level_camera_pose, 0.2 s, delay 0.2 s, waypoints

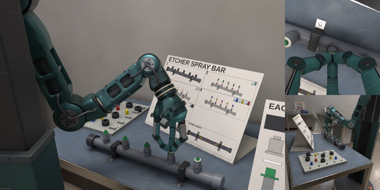R 56 454 729, -1 100 0, -72 0 70, 5, tips 0 -11 152, 9 5 152, -9 5 152. Base. Camera 556, -2 37 93, 100 6 0
R514614432499600500428500570005t500500500i500500500m500500500 B500500500

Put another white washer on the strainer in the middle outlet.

R514608432499600500429500570012t500496501i504502501m496502500
